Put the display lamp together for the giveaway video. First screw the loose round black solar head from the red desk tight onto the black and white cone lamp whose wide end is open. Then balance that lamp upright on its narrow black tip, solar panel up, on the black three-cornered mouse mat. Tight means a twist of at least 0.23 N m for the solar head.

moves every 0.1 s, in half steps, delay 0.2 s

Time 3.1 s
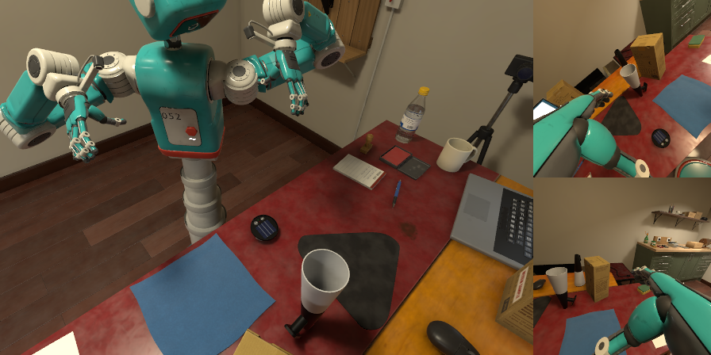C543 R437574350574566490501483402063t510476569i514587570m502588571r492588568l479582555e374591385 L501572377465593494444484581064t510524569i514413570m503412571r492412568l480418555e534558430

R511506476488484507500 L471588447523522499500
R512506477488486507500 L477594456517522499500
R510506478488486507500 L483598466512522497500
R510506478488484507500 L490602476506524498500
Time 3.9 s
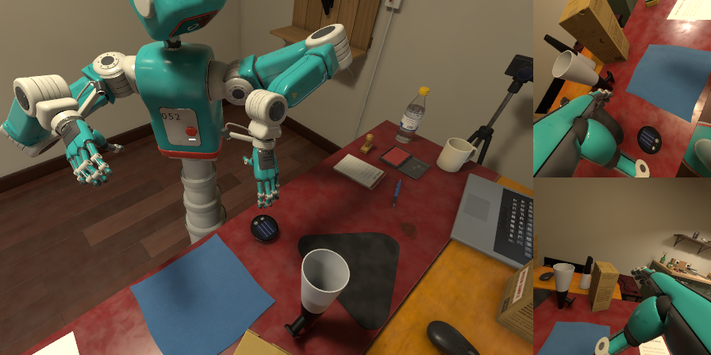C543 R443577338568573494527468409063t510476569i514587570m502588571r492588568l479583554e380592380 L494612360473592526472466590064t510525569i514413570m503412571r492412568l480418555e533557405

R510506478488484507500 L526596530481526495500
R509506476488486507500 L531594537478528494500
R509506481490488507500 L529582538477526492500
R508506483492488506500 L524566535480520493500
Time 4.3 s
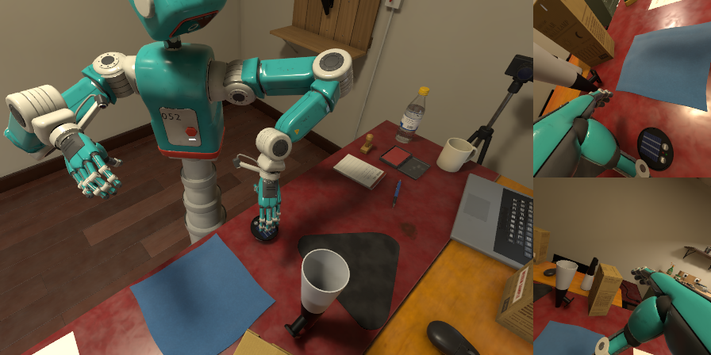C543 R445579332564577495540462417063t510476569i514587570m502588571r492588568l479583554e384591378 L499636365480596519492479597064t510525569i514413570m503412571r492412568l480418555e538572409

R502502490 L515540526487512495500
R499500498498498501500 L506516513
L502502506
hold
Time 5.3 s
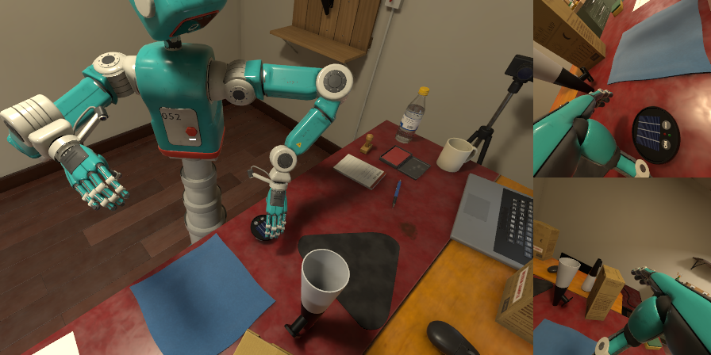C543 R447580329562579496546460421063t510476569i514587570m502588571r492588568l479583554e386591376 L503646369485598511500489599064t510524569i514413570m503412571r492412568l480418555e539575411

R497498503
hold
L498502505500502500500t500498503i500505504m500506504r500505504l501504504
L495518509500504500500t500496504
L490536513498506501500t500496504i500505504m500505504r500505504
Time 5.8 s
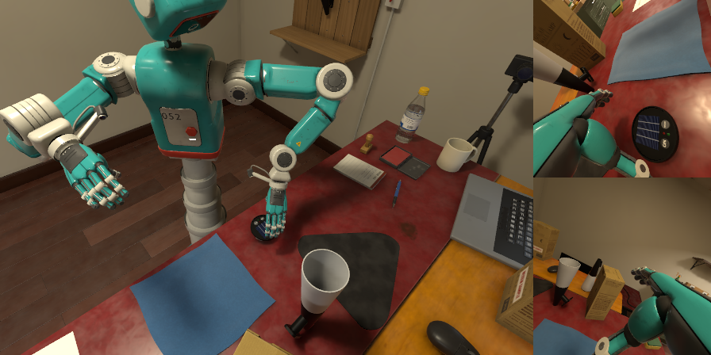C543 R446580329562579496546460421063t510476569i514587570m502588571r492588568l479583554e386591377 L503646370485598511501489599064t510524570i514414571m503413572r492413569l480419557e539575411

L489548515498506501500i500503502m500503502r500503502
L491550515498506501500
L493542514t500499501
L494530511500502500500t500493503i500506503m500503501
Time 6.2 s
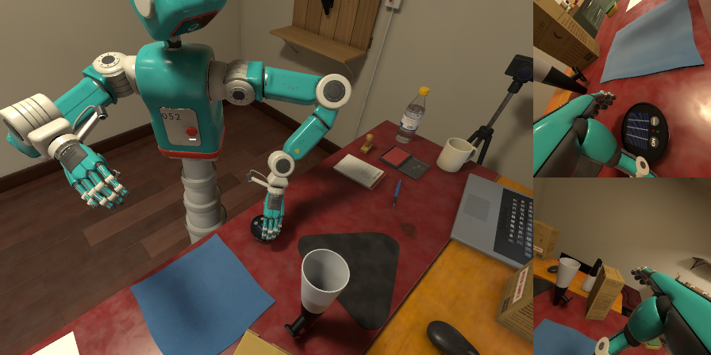C543 R447580329562579496546460421063t510476569i514587570m502588571r492588568l479583554e386591377 L501656372485598511505490599064t510520574i514419575m503419576r492418573l481423561e539586414

L495520509t500501500i500500501m500500501
L496514506t500496502i500502501m500501501
Lt500488505i500506502m500504501
Lt500501499i500499499m500499499
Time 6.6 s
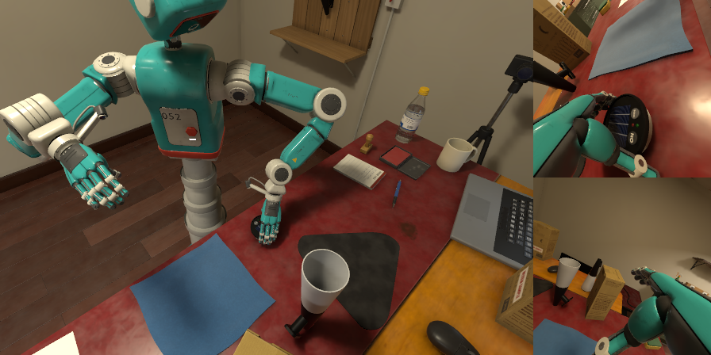C543 R446580329562579496546460421063t510476569i514587570m502588571r492588568l479583554e386591377 L500661373485598511506490599064t510518576i514420576m503420577r492418573l481422561e538592416

Lt500505497
L499500503t500507496i500496498
Lt500503498
Li500499500
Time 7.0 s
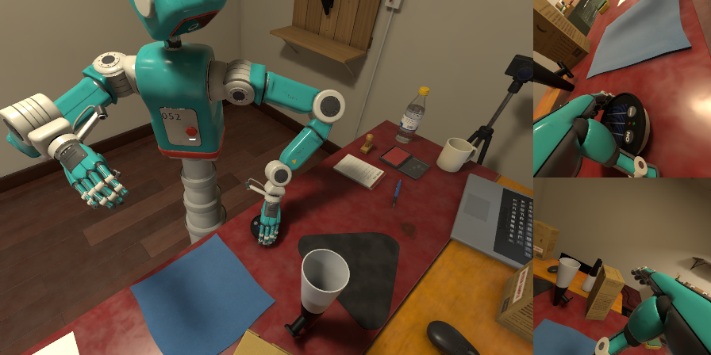C543 R447580329562579496546460421063t510476569i514587570m502588571r492588568l479583554e386591376 L500661373485598511506490599064t510519575i514419575m503419576r492418573l481422560e538592416

Lt500498502i500504503m500504503r500504503l500504504
Lt500497503i500506504r500505503
Li500507504m500505503r500505503l500505504
Lt500497502i500501501m500505503r500505503l500508505
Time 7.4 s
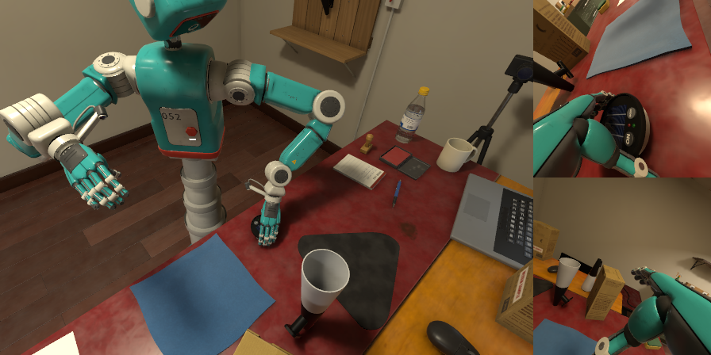C543 R446580329562579496546460421063t510476569i514587570m502588571r492588568l479583554e386591377 L500661373485598511506490599064t510519575i514420576m503421577r492420575l481424562e538592416

Lt500500499m500505503r500504503l500507505
Lt500502498m500505503r500504503l500504503
Lm500505502r500505502
Lm500506501r500506501l501502501
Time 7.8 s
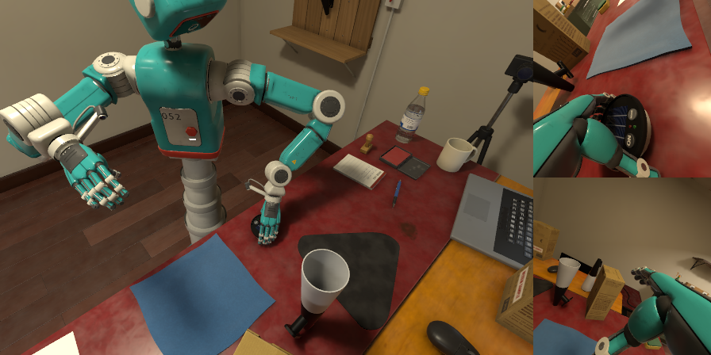C543 R446580329562579496546460421063t510476569i514587570m502588571r492588568l479583554e386591377 L500661373485598511506490599064t510517576i514421577m503427582r492426579l481432568e538592416

Lr500506501l501504502
Lr500499500
Lt500495503i500506503m500499500r500501501l500499500
Lt500493504i500508503l500498499
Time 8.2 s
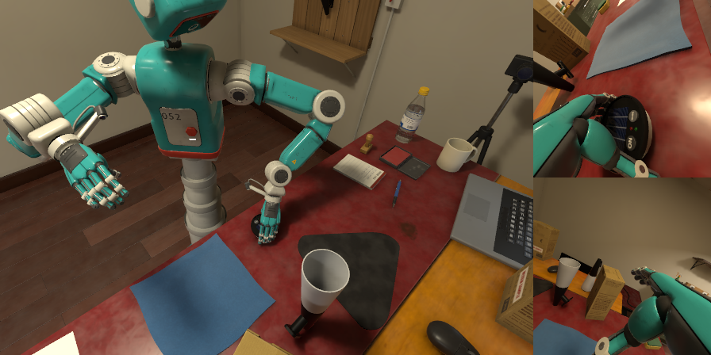C543 R447580329562579496546460421063t510476569i514587570m502588571r492588568l479583554e386591377 L500661373485598511506490599064t510519575i514422578m503432582r492431580l482435570e538592416

Lm500499500
Lt499495502i499506502m500503501l500501500
Lt499497501r500502501l500501500
Lr500503501l500499500
Lm500501500l500495497
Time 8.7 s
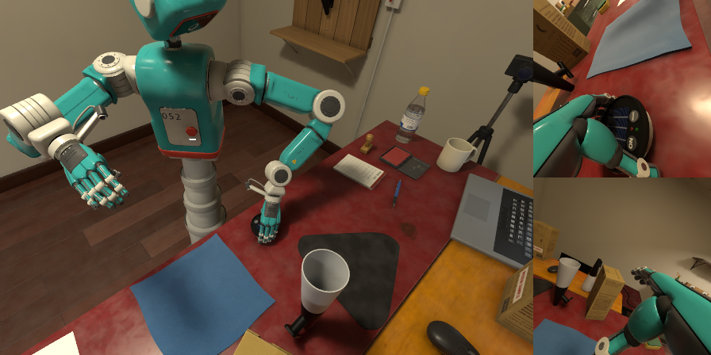C543 R446580329562579496546460421063t510476569i514587570m502588571r492588568l479583554e386591376 L500661373485598511506490599064t510513578i514427580m503431583r492431580l482435569e538592416

L500496504t500497501i500505502m500502500
L502476499
L507450491500498500500t500494502i500507503m500503500l500498499
L510428478499488498500t500493502i500508503m500504500
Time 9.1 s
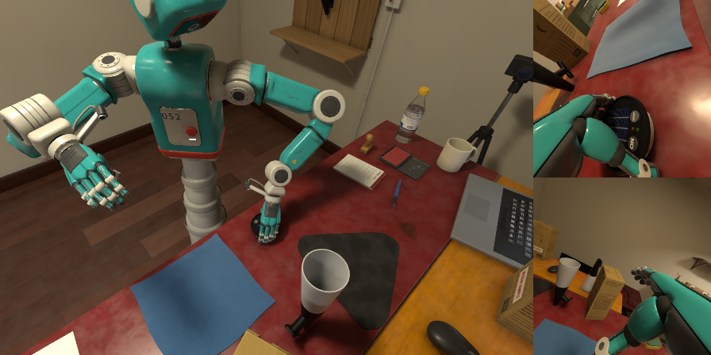C543 R447580329562579496546460421063t510476569i514587570m502588571r492588568l479583554e386591377 L500661373485598511506490599064t510513578i514428580m503433583r491433581l482431567e539590415

L513412470498474494500t499494502
L514406466497466493500i499509503r501502500l500501501
L514408461496464491500r501503500
L515412459496464491500
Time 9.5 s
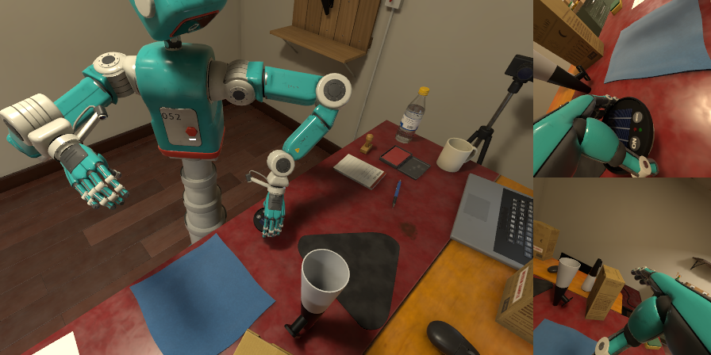C543 R446580329562579496546460421063t510476569i514587570m502588571r492588568l479583554e386591377 L503642366487599508490491599064t511511579i515428581m502434583r491433581l482429566e539575411

L515414459497464493500t498495501l500502501e495482493
L515412459497464493500e494490487
L515412459497464493500r501504501e487476475
L515412459497464493500m501504501l500498499
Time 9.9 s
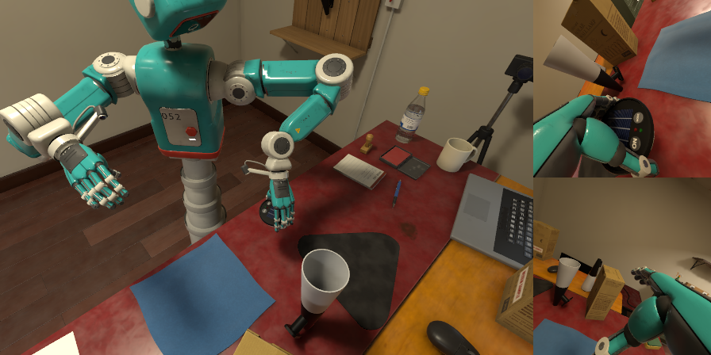C543 R447580329562579496546460421063t510476569i514587570m502588571r492588568l479583554e386591377 L507626357491600503467494594064t510511579i515427581m502434582r492433580l482431567e538569410

L514414457496464491500
L516418450496464491500
L518426440497464493500l500501501
L522444430497464493500
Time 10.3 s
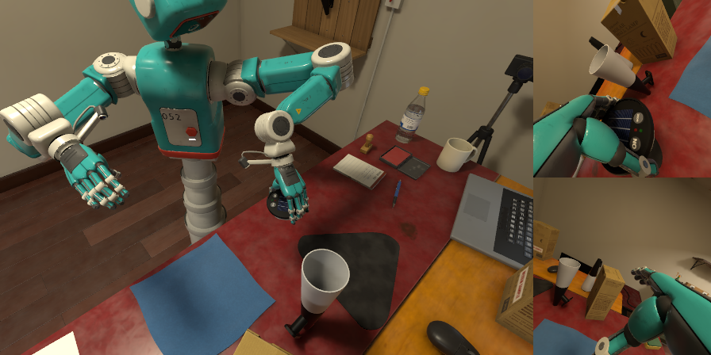C543 R446580329562579496546460421063t510476569i514587570m502588571r492588568l479583554e386591377 L511606346497600499439499580064t510511579i515428581m503434583r492434581l481430566e532557403

L527464421496466491500
L529486411497476493500
L532502408497488497500i498508502l500501500e457528425
L533510419497496499500e467542434
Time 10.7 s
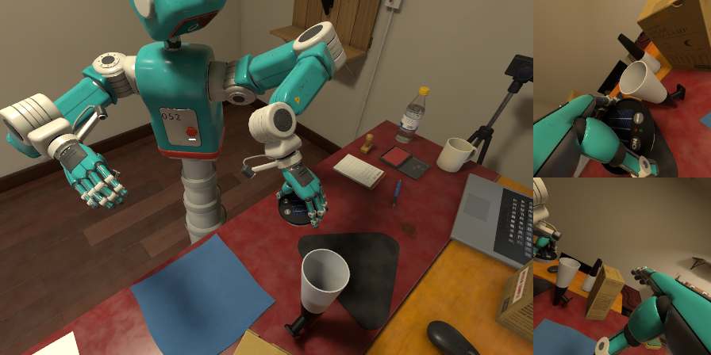C543 R446580329562579496546460421063t510476569i514587570m502588571r492588568l479583554e386591376 L517598329503600498422503563064t510511579i515428581m503434583r492434581l481431567e520550390

L529512435
L522510454i498506502l500497498
L515506470
L509502485
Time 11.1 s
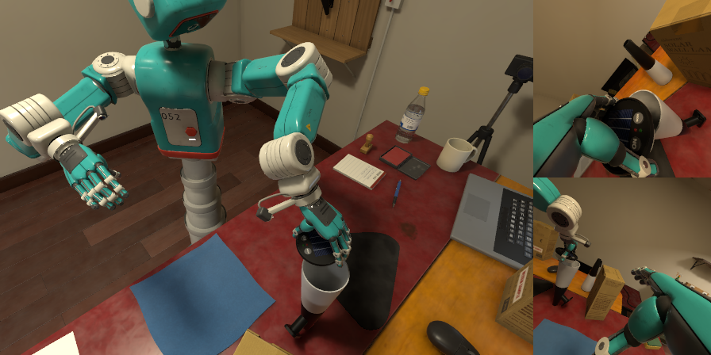C543 R447580329562579496546460421063t510476569i514587570m502588571r492588568l479583554e386591377 L522600314502600497421504561064t510511579i514429581m503434583r492434581l481432567e514558379

hold
hold
hold
hold
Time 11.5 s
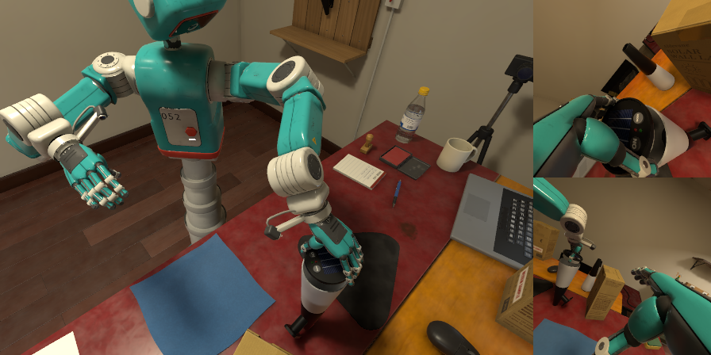C543 R446580329562579496546460421063t510476569i514587570m502588571r492588568l479583554e386591377 L524601310503600497421504562064t510511579i514428581m503434583r492434581l481429566e512560377

L498500505
hold
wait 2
L499500507493500503500
L499502507488500507500
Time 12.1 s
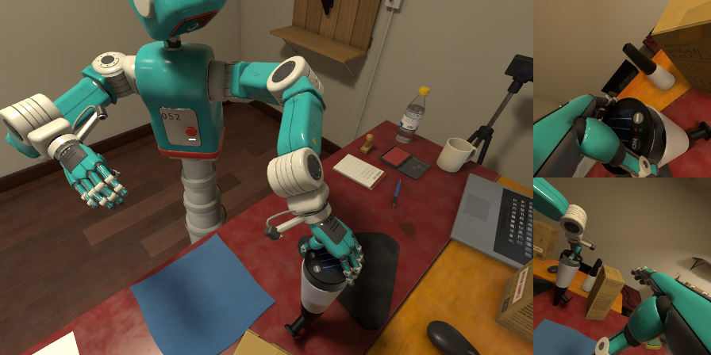C543 R446580329562579496546460421063t510476569i514587570m502588571r492588568l479583554e386591377 L524601310503600497421504562064t510511579i514428581m503434583r492434581l481429566e512560377

L499504507485500511500
L499506507485500511500
L496508506
L496510506
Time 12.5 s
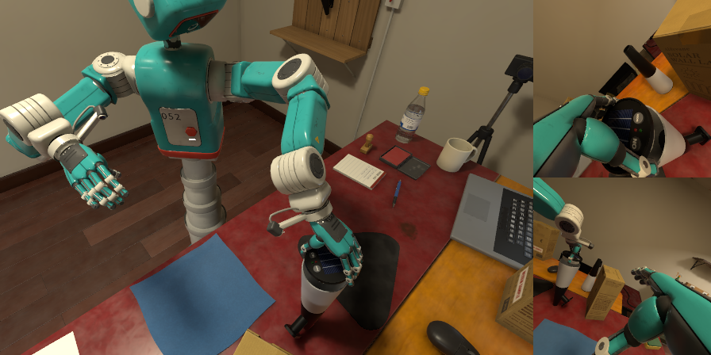C543 R446580329562579496546460421063t510476569i514587570m502588571r492588568l479583554e386591377 L524602311496599487421505561064t510511579i514428581m503434583r492434581l481429566e516559380

L498512505
L498510505
Li500507502
L498502505
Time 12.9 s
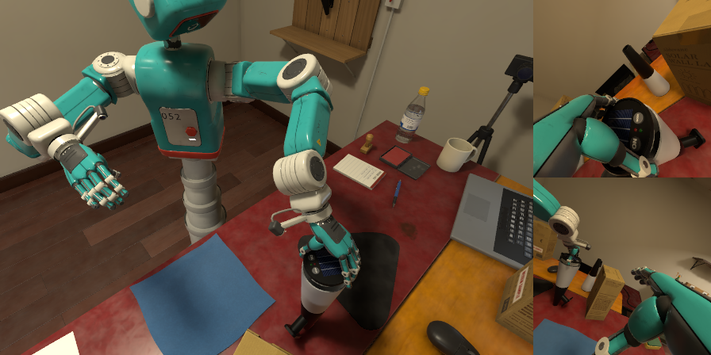C543 R446580329562579496546460420063t510476569i514587570m502588571r492588568l479583554e386591377 L524605311496599486421505561064t510511579i514428581m503434583r492434581l481429566e517560380

hold
hold
Lt499496501i499504501r501503501
Lt499499500i500501500m500501500r500501500
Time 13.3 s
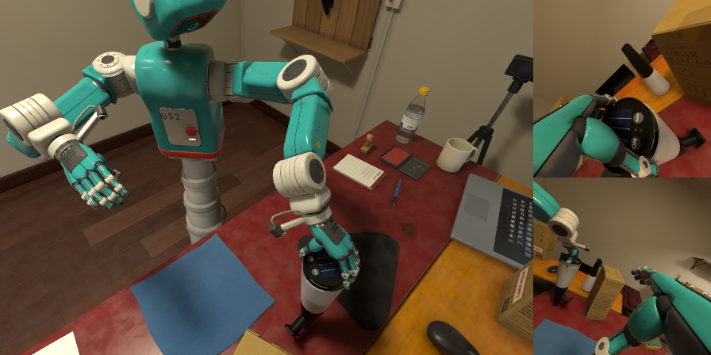C543 R446580329562579496546460421063t510476569i514587570m502588571r492588568l479583554e386591377 L524605311496599486421505561064t510511579i515429581m503433583r492434581l481429566e517560380

Lt500501499i500499499m500499500r500499500l500499499
Lt499503499i500497499m500497500r500497499l500497498
Lt501505498i500495497m500495499r500495498l500495496
Lt499511493i499485490m500481488r500479487l498490490
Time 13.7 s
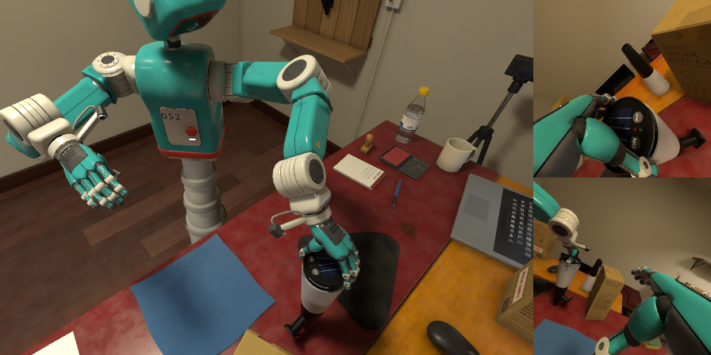C543 R446580329562579496546460421063t510476569i514587570m502588571r492588568l479583554e386591377 L524605311496599486421505561064t511513578i515427580m503431583r491432580l481428565e517560380

Lt499510492i499487491m500481487r500482489
Lt499507493m500487490r500488492l498493493
Lr500496497
Lt500501498i500500499
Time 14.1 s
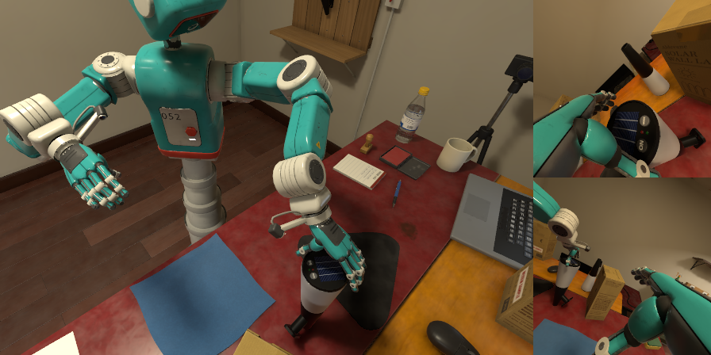C543 R446580329562579496546460421063t510476569i514587570m502588571r492588568l479583554e386591377 L524605311496599486421505561064t510523572i514413571m503413571r491413570l479418555e517560380

hold
L497498503m500500501
hold
hold
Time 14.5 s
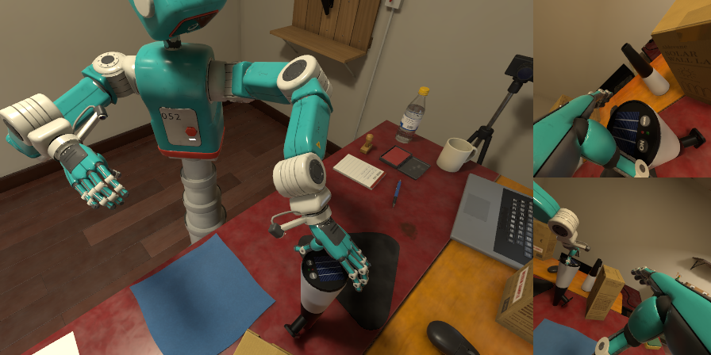C543 R446580329562579496546460421063t510476569i514587570m502588571r492588568l479583554e386591377 L524605311496599486421505561064t510524570i514413570m503412570r491412569l479417554e517560380

hold
hold
L504484514491498504500
L510470524482496508500
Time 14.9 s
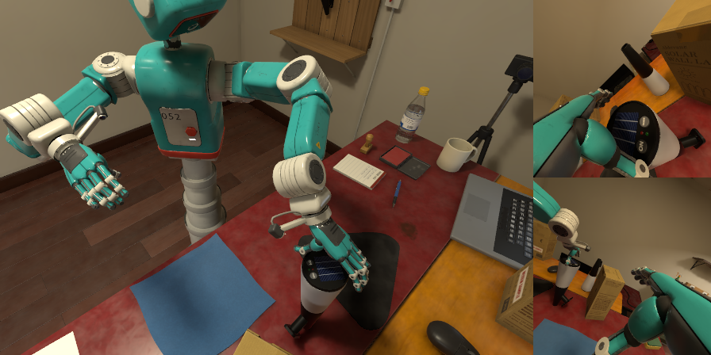C543 R446580329562579496546460421063t510476569i514587570m502588571r492588568l479583554e386591377 L524605311496599486421505561064t510524569i514413570m503412571r491412569l479417554e517560380

L516470532475494513500
L520480537470492515500
L523488538467490514500
L522494536466490512500
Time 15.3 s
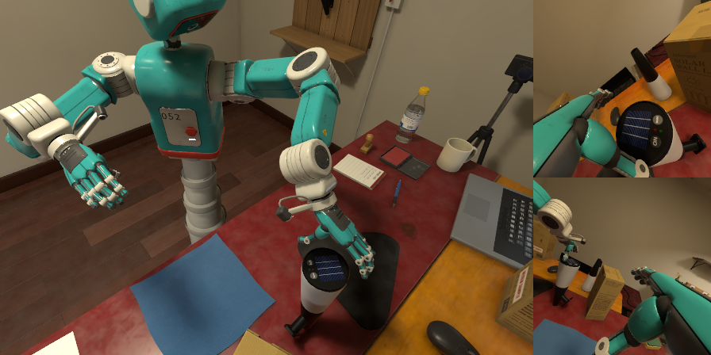C543 R446580329562579496546460421063t510476569i514587570m502588571r492588568l479583554e386591377 L527600316488594469418509557064t510524569i514413570m503412571r491412569l479417554e526559390

L524500535465492510500
L525504537463494511500
L528508540464494513500
L528514540466494512500
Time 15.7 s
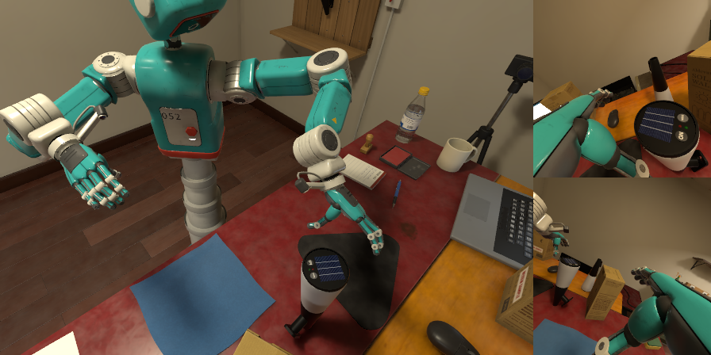C543 R447580329562579496546460421063t510476569i514587570m502588571r492588568l479583554e386591377 L532600321484584448414514549064t510524569i514413570m503412571r491412569l479417554e535567403

L524524542467494514500
L517536540466496517500
L507546532466496517500
L494554522468496518500
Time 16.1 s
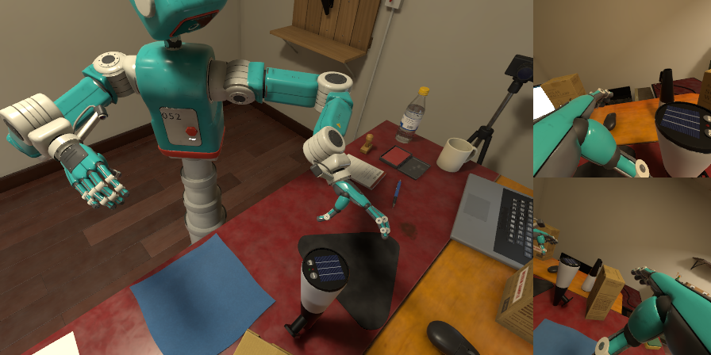C543 R447580329562579496546460421063t510476569i514587570m502588571r492588568l479583554e386591377 L538604329477562425410516541064t510524569i514413570m503412571r491412569l479417554e539589416

L485552511469496520500
L477548503470494522500e465580509
L476544499470494522500
L478540499469492520500
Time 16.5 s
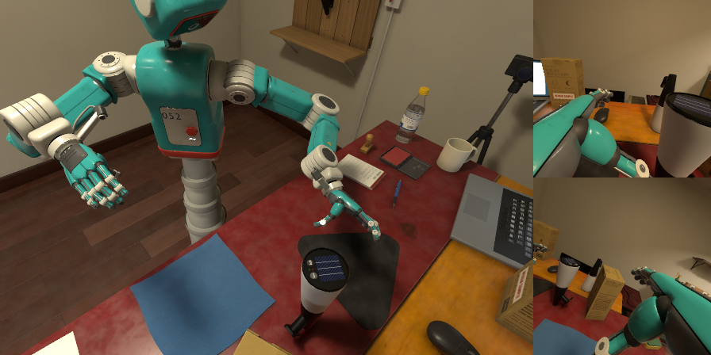C543 R446580329562579496546460421063t510476569i514587570m502588571r492588568l479583554e386591377 L535615331473540412407512534064t510524569i514413570m503412571r491412569l479417554e533606422

L480536500467492520500
L478536499469492520500
L478536499477492517500
L480534498484492513500
